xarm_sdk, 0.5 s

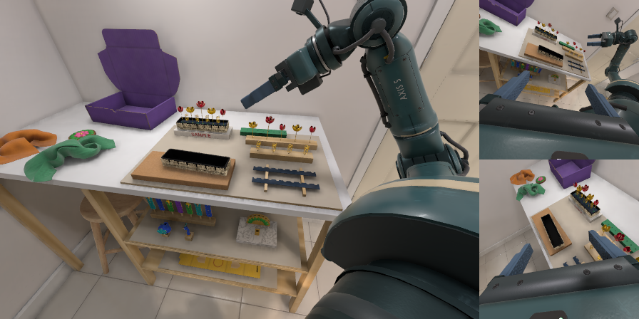R 410 -325 1054, 71 34 -62, 43 -90 -1, 110. L 294 147 1107, 45 -78 -43, -77 -58 27, 110. Base. Head -35 37. Camera 100 -50 1185, 65 -46 -60, -58 -82 0
right.set_servo_cartesian([409.7, -325.2, 1053.6, -179.1, -51.9, 24.8])
right.set_gripper_position(850)
left.set_servo_cartesian([294.3, 146.9, 1107.3, 148.2, -59.6, -24.6])
left.set_gripper_position(850)
base.move(0.0, 0.0, 0.0)
head.move(-35.3, 36.9)

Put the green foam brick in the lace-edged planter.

right.set_servo_cartesian([468.6, -343.3, 1026.1, -174.4, -44.0, 31.3])
left.set_servo_cartesian([294.3, 146.9, 1107.2, 148.2, -59.6, -24.7])
base.move(0.0, 0.2, 0.0)
